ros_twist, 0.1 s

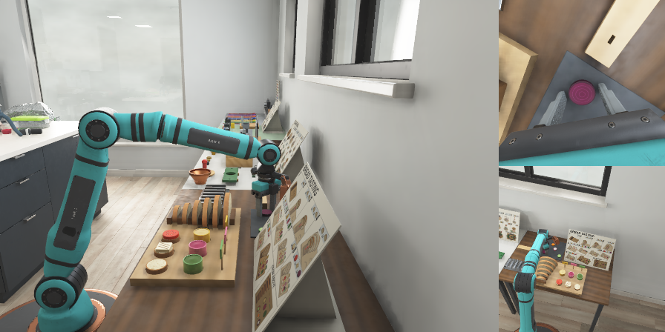R 785 -145 20, 0 0 -100, 92 40 0, 60. Base. Camera 318 -1196 520, 34 90 -27, 94 -35 1

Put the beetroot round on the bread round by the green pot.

twist: {linear: {x: 0.000, y: 0.000, z: 0.000}, angular: {x: 0.00, y: 0.00, z: 0.00}}
gripper: {position: 0.043}
cmd_vel: {linear: {x: 0.000, y: 0.000}, angular: {z: 0.00}}
